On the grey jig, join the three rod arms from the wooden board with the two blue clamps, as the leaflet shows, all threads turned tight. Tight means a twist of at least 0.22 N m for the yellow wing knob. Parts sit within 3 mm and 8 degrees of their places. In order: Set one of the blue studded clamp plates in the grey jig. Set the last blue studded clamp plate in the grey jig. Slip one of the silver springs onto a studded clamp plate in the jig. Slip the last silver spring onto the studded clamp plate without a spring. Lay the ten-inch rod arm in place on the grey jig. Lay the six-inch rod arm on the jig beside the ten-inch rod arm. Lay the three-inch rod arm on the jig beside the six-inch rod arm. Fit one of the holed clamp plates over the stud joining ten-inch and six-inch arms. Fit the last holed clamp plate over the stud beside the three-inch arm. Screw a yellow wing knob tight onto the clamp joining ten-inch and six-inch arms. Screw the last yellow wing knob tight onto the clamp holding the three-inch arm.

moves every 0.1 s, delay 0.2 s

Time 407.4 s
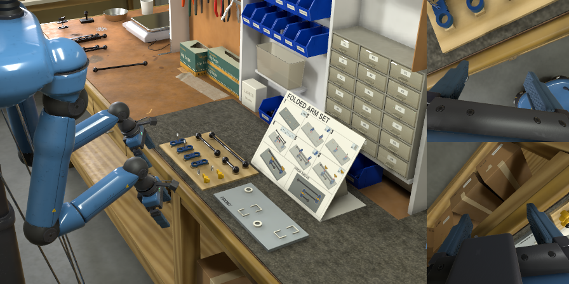C528 R466785667534589531498468595094e388746596 L444785756541589520496523403094e352751707

hold
R500497500501500499500 L500496500
R500494500502500498500 L500491500
R500487500505500495500 L500482500
R500480500507500492500 L500472500
R500474500509500489500 L500465500
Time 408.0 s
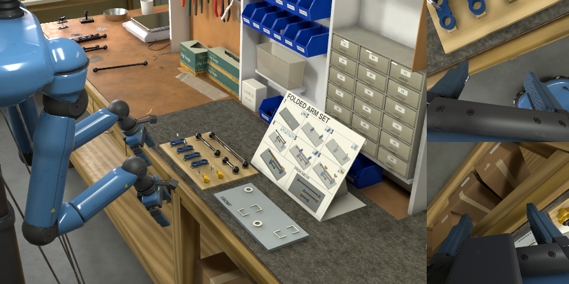C528 R466782667537586534497465593094e385745595 L444781756541589520496523403094e353751708

R500470500511500488500 L500463500
R499470500512500488500 L499470500
R500472500511500488500 L500481500
R500478500508500491500 L500490500
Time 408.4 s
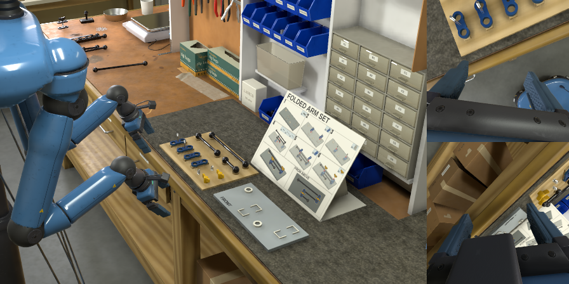C528 R466769667551572546490452587094e377740587 L444766756541589520496523403094e358751711

R500486500505500494500
R500493500
R500498500501500499500
hold
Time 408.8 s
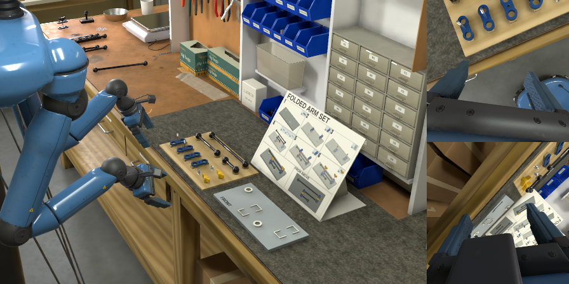C528 R466762667558563552485446583094e373737584 L444763756541589520496523403094e359751711

hold
hold
B502505500
B508516500
B515528500
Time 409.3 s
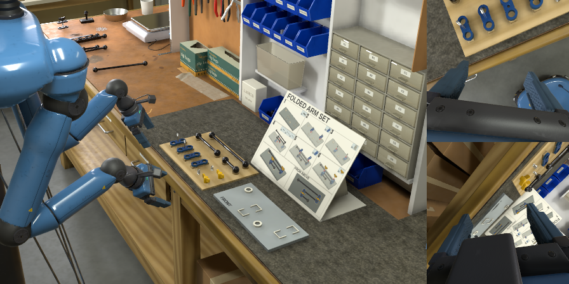C528 R466762667558562552485445582094e373737584 L444763756541589520496523403094e359751712

B518532500
B515527500
B508515500
hold
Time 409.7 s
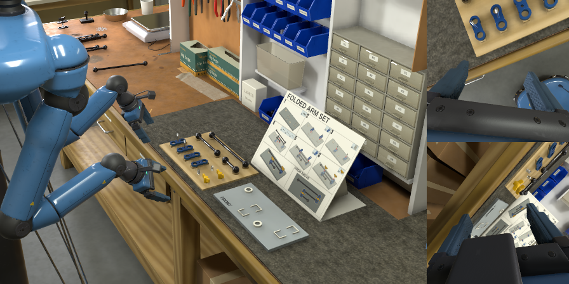C528 R465762678558562553484445582094e372737595 L443763767541589520496524403094e358751723

hold
hold
hold
hold
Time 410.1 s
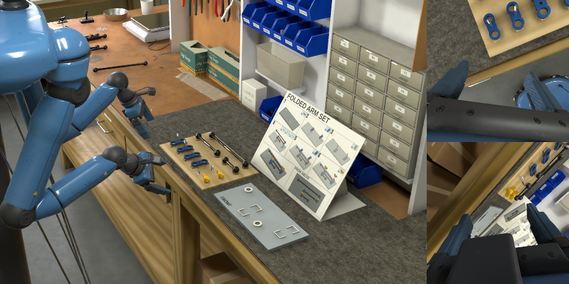C528 R464762682558563552485445582094e371737599 L443763771541589520496523403094e358751727

hold
hold
hold
hold
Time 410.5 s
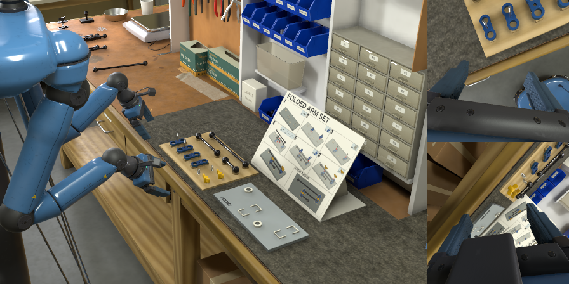C528 R464762684558563552485446583094e371737599 L443764773541589519496523403094e358751727

R501499500502502502460 L495498500501498500500 B500500500
R501499509504505504460 L488500508501496500500
R502500520507510508460 L478503519501492500500
R503500528510514511460 L469504527501489500500
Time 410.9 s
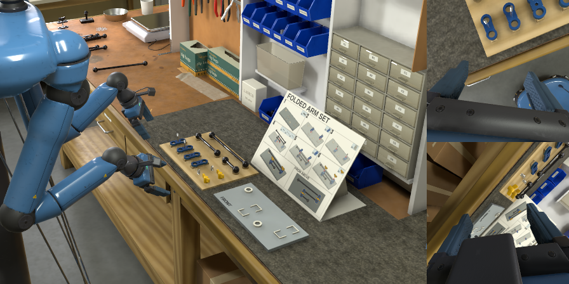C528 R464762683558563552486444582094e372738599 L442763772541589521497524403094e357751727

R504499532513518513460 L462503530502487499500
R504499533514520515464 L458502531504485499500
R504499533515520516500 L456501531504484499500
R504499533515521515500 L456501532504485498500
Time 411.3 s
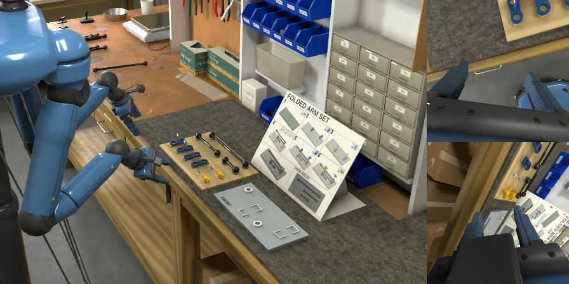C528 R466762696558564549517431570038e390745605 L427765784537588530515526405094e349751723

R504499535515521515500 L456503533504485498500
R504499536515521515500 L456503533505485498500
R504499535515521514500 L460502531505486497500
R504499535515522514500 L465501526504488497500
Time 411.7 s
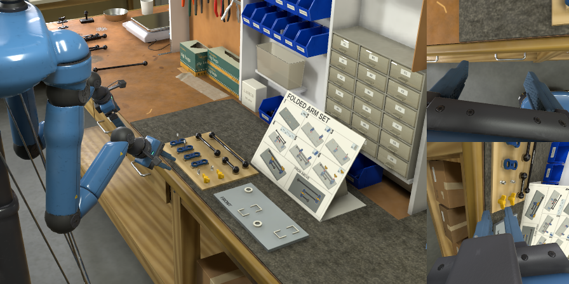C528 R468762709558567546548426547024e399749615 L410765796532585541534530411094e345751718

R504500534515522514500 L475501518503491498500
R504500534516522513500 L485501511502494499500
R504500534516522513500 L493500505
R505500534515522513500
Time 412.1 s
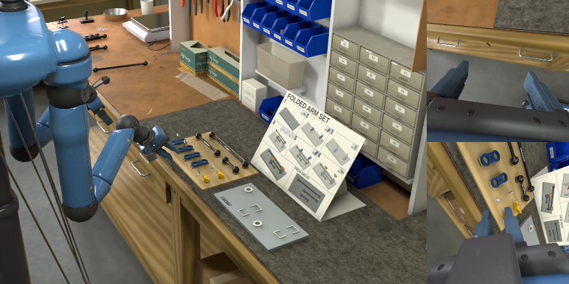C528 R470762727559569542575434504024e409751635 L394766808527581551552533421094e343751713

R504501535515522513500 L500500501
R504502535515522513500
R504502535515522512500
R504502534515522511500
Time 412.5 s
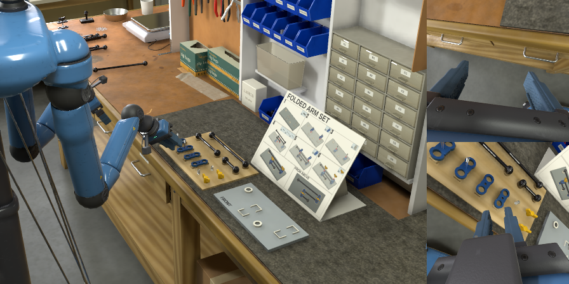C528 R471762740559571539581450468024e413750647 L393766809527581552553533422094e343751713

R504502533516523511500
R504503533516523511500
R503503531514520510500
R502503527512517509500
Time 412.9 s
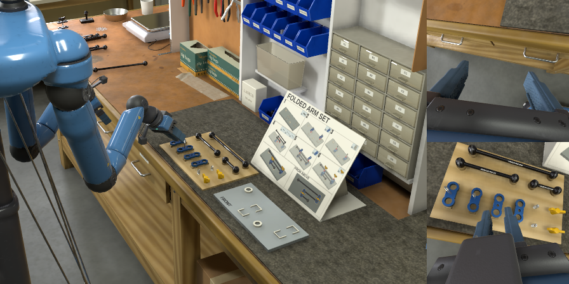C528 R473764756559573535570475433024e417746662 L393766809527581552553533422094e344751714

R502503519509513506500
R501501511505508504500
R500500504502503502500
R500500501501501500500
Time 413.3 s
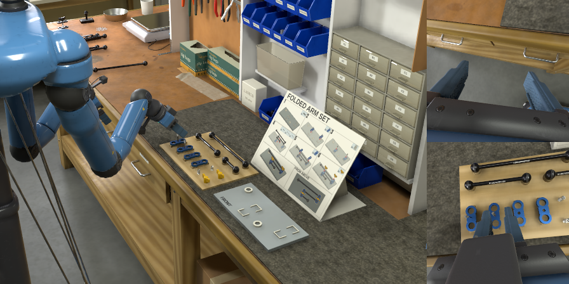C528 R475765768559574532551497414024e419740674 L393766809527581552553533422094e344751714

R500500499
hold
R500501500
R501507502
